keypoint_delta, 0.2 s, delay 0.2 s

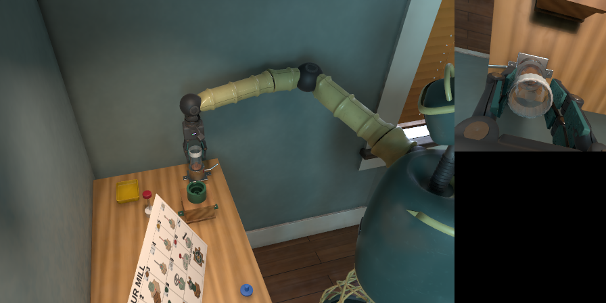R -136 965 1161, 1 100 0, -98 1 -19, 53. Base. Camera 1099, 0 64 77, 100 0 0

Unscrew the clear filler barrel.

R503501499458501541534500461 B500500500
